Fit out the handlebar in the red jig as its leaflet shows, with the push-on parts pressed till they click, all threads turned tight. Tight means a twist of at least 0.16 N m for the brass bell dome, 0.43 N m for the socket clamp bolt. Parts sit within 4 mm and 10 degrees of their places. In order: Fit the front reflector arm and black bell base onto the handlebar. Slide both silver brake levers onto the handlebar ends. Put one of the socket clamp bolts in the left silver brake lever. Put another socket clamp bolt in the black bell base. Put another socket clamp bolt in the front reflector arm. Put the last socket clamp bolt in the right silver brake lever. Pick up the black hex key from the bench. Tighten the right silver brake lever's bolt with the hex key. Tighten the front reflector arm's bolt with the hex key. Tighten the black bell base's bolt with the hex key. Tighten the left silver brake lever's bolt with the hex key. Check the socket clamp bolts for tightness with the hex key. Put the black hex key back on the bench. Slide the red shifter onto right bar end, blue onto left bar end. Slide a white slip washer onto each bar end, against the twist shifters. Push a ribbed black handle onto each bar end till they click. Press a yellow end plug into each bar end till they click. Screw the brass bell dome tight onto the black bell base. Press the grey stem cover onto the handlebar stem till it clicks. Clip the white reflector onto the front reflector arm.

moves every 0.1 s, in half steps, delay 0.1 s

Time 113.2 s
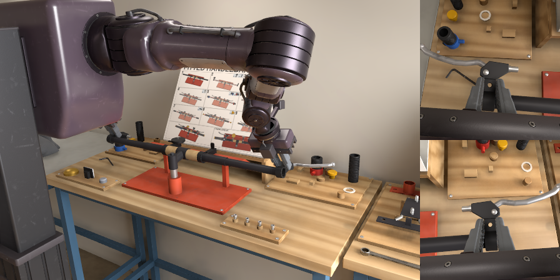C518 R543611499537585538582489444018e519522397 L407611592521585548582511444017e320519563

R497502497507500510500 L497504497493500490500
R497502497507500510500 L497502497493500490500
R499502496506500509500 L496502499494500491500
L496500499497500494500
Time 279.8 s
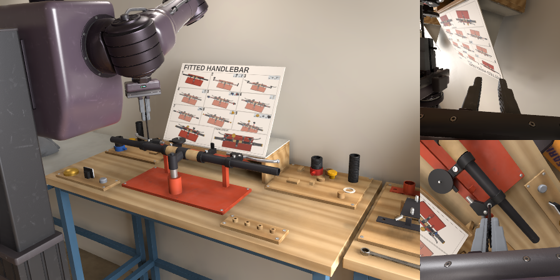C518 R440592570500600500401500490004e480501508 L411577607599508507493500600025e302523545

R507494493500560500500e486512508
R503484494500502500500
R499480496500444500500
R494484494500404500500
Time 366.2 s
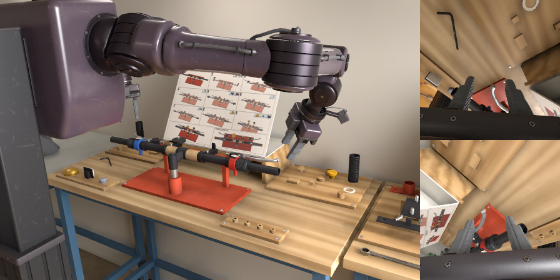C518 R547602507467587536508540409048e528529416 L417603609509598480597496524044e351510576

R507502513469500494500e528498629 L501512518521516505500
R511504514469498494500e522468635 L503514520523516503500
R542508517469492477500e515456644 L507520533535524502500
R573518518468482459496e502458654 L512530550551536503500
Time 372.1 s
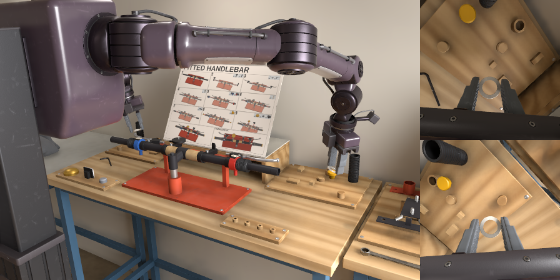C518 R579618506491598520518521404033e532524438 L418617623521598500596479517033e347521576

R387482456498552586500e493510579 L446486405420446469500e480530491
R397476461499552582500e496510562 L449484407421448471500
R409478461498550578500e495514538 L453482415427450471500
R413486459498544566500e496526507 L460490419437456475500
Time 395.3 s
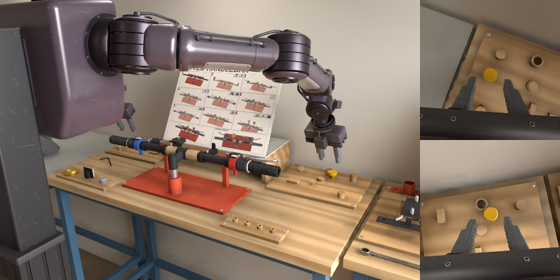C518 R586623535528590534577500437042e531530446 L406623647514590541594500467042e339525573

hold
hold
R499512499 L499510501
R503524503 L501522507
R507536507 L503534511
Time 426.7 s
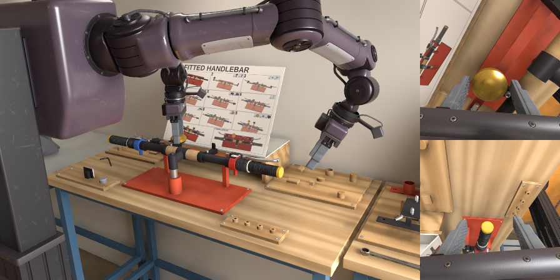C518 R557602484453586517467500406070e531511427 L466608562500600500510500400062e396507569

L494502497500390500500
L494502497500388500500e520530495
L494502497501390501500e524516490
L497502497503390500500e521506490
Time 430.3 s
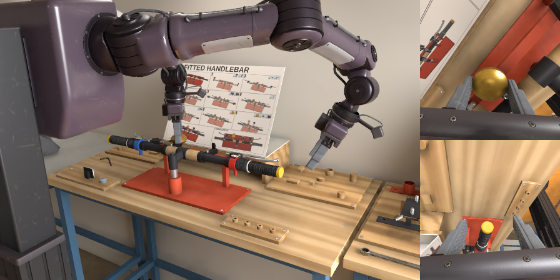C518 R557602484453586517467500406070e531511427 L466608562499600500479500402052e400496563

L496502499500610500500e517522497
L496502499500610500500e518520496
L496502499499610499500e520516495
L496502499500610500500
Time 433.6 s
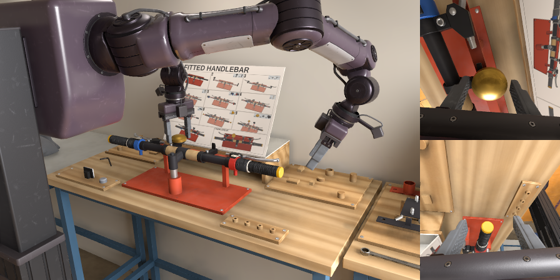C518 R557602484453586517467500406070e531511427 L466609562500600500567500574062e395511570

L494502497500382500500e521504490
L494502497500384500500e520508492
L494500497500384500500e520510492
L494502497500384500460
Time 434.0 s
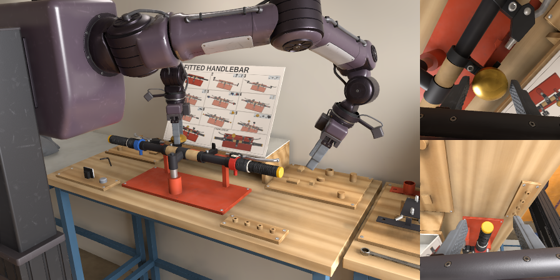C518 R557602484453586517467500406070e531511427 L466609562500600500485500599062e395511570

L496502499500414500460
L494502497500460500460
hold
L494502497500500500460
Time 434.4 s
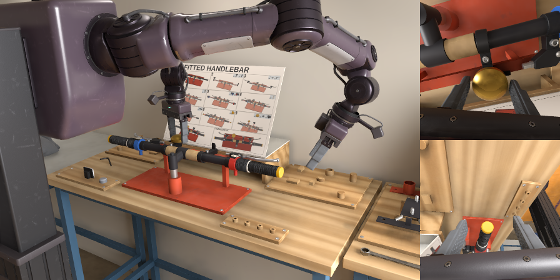C518 R557602484453586517467500406070e531511427 L466609562500600501439500579053e395514571

L494502497499502501490
L494502497499502501490
L494502497500530500490e521498490
L494502497500574500500
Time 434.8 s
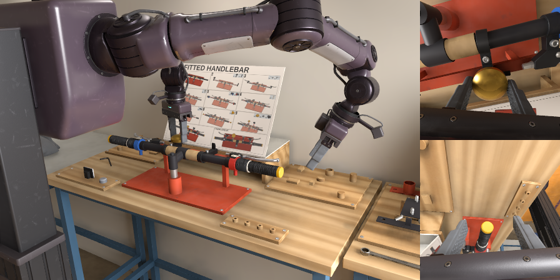C518 R557602484453586517467500406070e531511427 L466609562500600500440500580052e395514570

L494502497500602500500e527480485
L494502497500610500500
L494502497500610500500
L494502497501610501500e533478479
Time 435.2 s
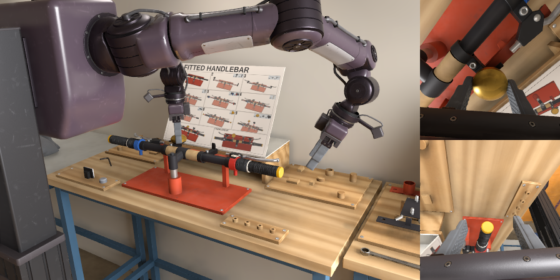C518 R557602484453586517467500406070e531511427 L466609562500600500514500599052e396507569

L494502497501610501500
L494502497500610500500
L496502499500610500500e533482476
L496502499501610501500
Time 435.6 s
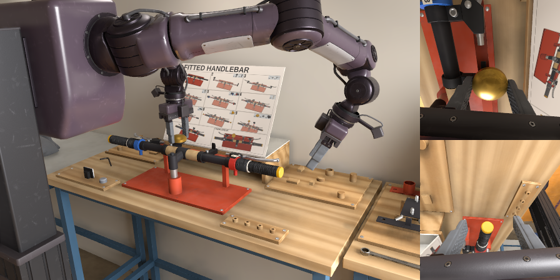C518 R557602484453586517467500406070e531511427 L466609562500600500577500564052e398501567

L496502499501610501500e528500483
L496502499500610500500e520516495
L496502499500610500500e518518496
L496502499500610500500e523516492
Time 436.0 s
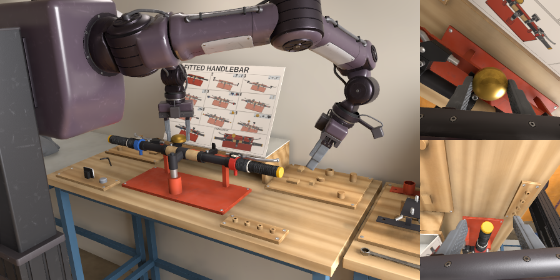C518 R557602484453586517467500406070e531511427 L466609562500600500597500475052e400497564

L496502499500610500500e518514493
L496502499500610500500e518520496
L496502499500612500500e517520497
L496502499500610500500e520518495
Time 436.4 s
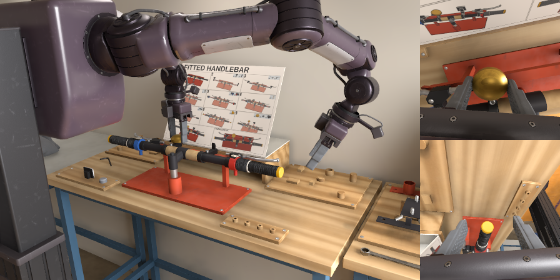C518 R557602484453586517467500406070e531511427 L466609562499600500555500416052e400497564

L496502499500596500500e518514493
L497502497500572497500e518520496
L497502497501560499500
L496502499500556500500e520518495
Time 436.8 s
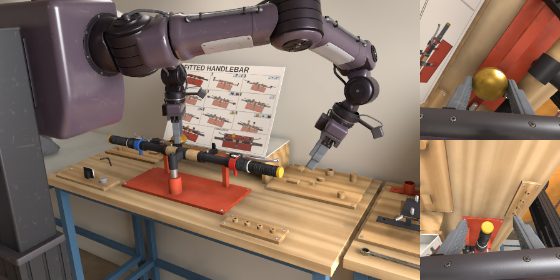C518 R557602484453586517467500406070e531511427 L466609562500600500483500402052e400496564

L496502499500556500500
L496502499500556500500e521516493
L496502499500558500500e518522496
L496502499500560500500
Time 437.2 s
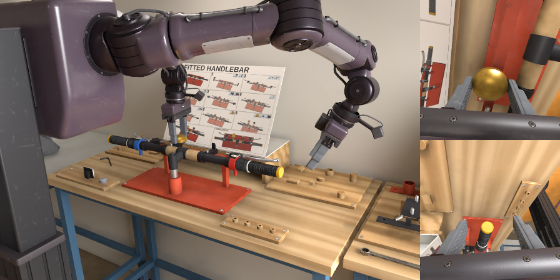C518 R557602484453586517467500406070e531511427 L467609562500600500445500417054e400497564

L496502499500544500500
hold
hold
L496502499501504499500
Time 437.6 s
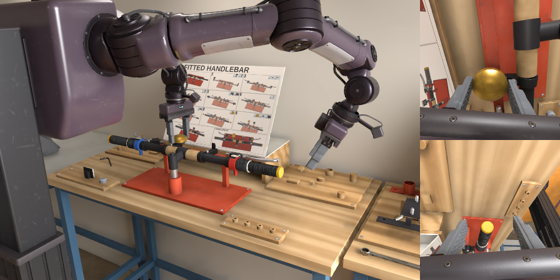C518 R557602484453586517467500406070e531511427 L467609562500600500427500432053e401496563

hold
L496502499500502500507
L494502500500498500500
L493500501500490500500
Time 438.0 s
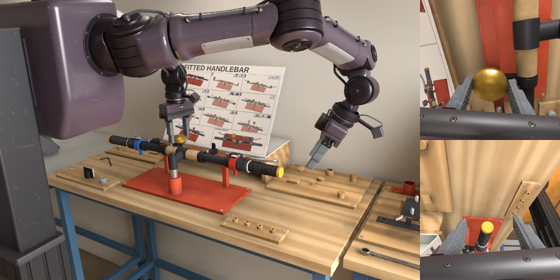C518 R557602484453586517467500406070e531511427 L467609562500600500427500432052e401496563

L490500501500484500500
L492500500500482500500
L492500500500486500500
hold
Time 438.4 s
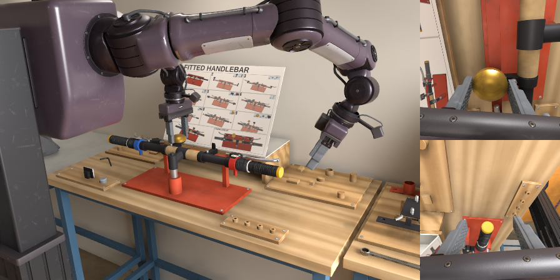C518 R557602484453586517467500406070e531511427 L466609562500600500434500425053e399497564

L494500497500498500500
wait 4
L496500496
hold
hold
L496500496500498500511
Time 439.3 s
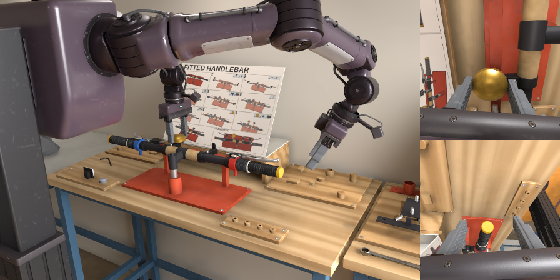C518 R557602484453586517467500406070e531511427 L466608562500600500435500424053e399497564

hold
hold
hold
hold
L493502498
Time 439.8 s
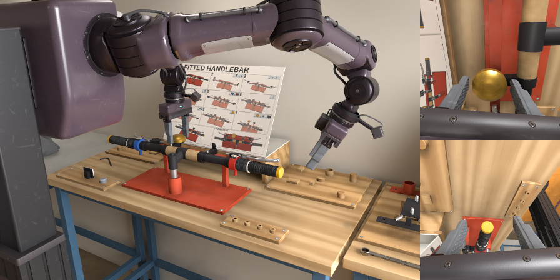C518 R557602484453586517467500406070e531511427 L466608562500600500436500423064e399497564

hold
hold
hold
L494500497
L494492497
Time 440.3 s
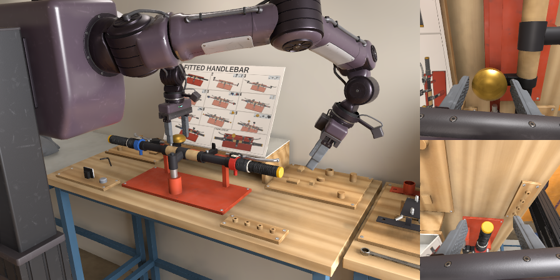C518 R557602484453586517467500406070e531511427 L466608562500600500436500423064e399497564

L494478497
L492458497500498500500
L483446497500490500500
L460460494500474500500
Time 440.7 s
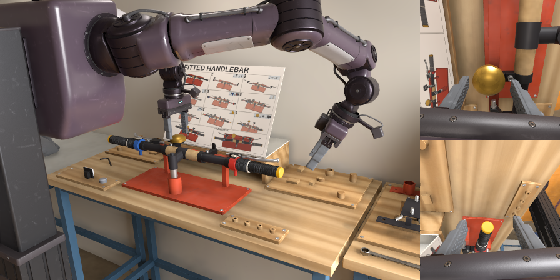C518 R557602484452586517467500406070e531511427 L465601562500600500437500422064e396492564

L438482488500456500500
L415496485500440500500
L401502482499430501500
L396504482499426501500
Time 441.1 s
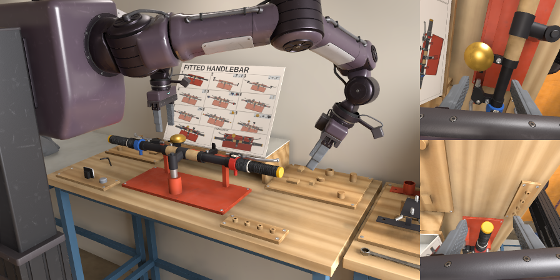C518 R557602484452586517467500406070e531511427 L451597560500600501469501405064e380492570

L394502480500422500500
L397504480500422500500
L405506483500424500478e435520508
L421514488499424501500e449520505
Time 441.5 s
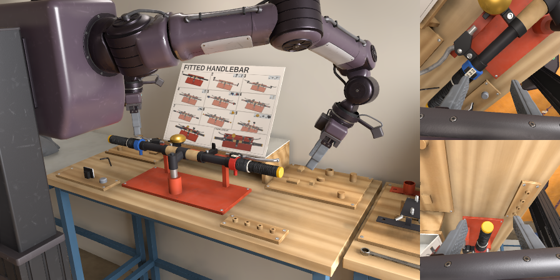C518 R557602484453586517467500406070e531511427 L429598556501600500527500404064e360496573

L438522491499422501500e466526505
L453530492499422501500
L460534494501422501500
L462534495501424501500
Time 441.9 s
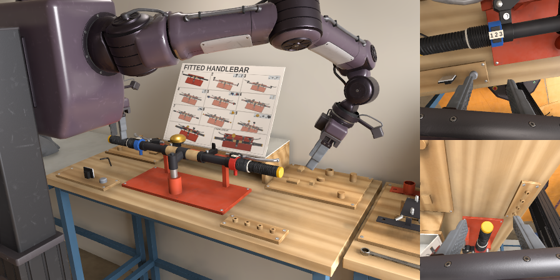C518 R557602484453586517467500406070e531511427 L418602555500600500571500430044e352500574

L462534495500424500500
L462538495500424500500e489528503
L462542495500430500500
L460554497500448500500e483546503
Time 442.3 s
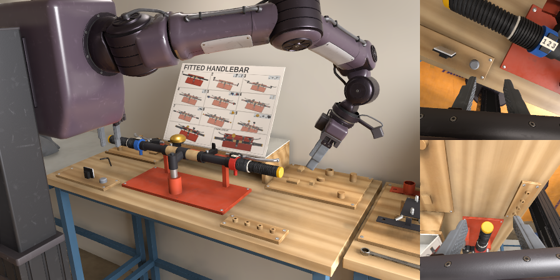C518 R557602484453586517467500406070e531511427 L410609554500600500598500481042e345507574

L460564497500466500500e482554501
L466560497500484500500e493542501
L472546497e500532503
L482532498503500500500e506526503
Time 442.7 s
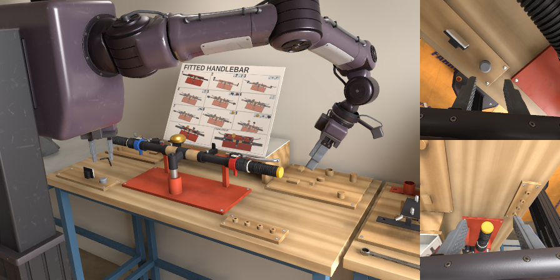C518 R557602484453586517467500406070e531511427 L402623554500600499600500510042e338518573

Re506506550 L489520497e508522503
L494508497500500500500
L496504499
hold
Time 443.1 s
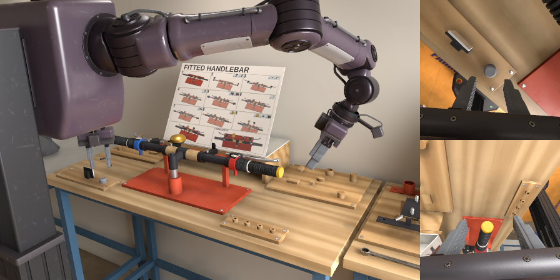C518 R557602484452586517467500406070e531512427 L400626554500600500599500510042e337521572

hold
hold
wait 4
L497510500
L497520500
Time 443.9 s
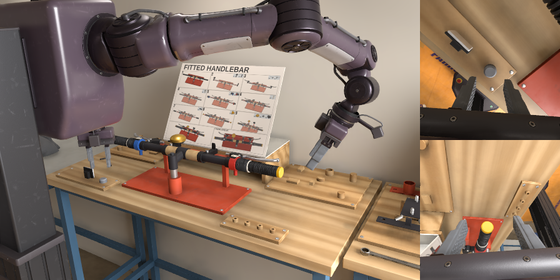C518 R557602484453586517467500406070e531512427 L400627554500600500599500510042e337521572

L494534500
L494544500
L497544500
L497538500
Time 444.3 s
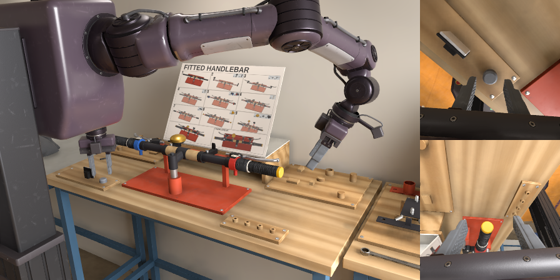C518 R557602484453586517467500406070e531512427 L400635554500600500599500510042e339525573

L496526499
L496516499
L496508499
L496504499
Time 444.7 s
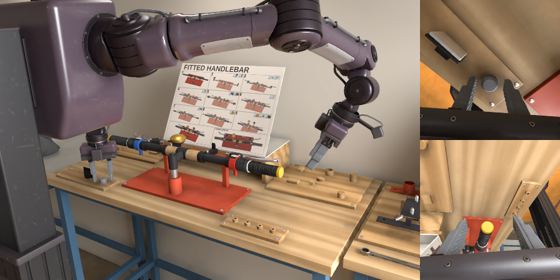C518 R557602484453586517467500406070e531512427 L400639554500600500600500510042e340526573

hold
L496502499500500500460
L496502499500500500460
L496502499500500500460
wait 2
L497502500500500500470
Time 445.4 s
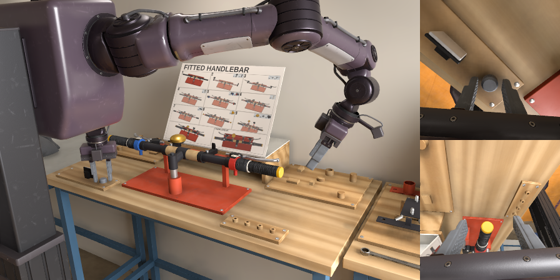C518 R557602484453586517467500406070e531512427 L400639554500600500599500510029e340526573

hold
hold
hold
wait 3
L496492499
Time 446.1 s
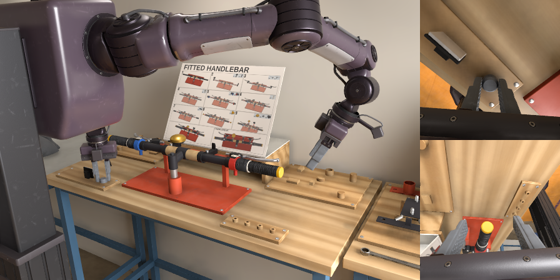C518 R557602484453586517467500406070e531512427 L401639554500600500599500510025e340526573

L496480499
L497460497
L503442494
L519432485
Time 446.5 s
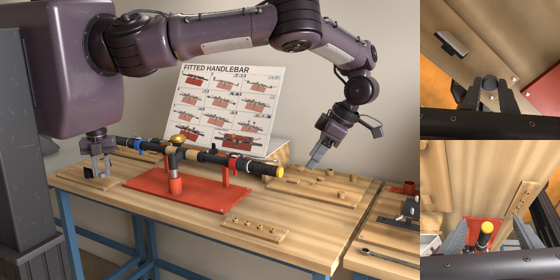C518 R557602484453586517467500406070e531512427 L401630554500600500599500510025e338523573

L537430475
L553426465
L563426461
L568428458500500500500e599454515
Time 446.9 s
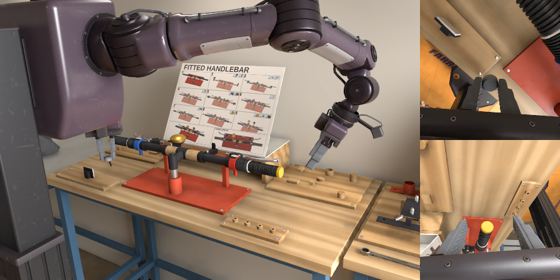C518 R557602484453586517467500406070e531512427 L412613548500600500599500510025e349517576

L574434458e603438508
L581448460e615436494
L591466462e616458487
L598480463e615482480
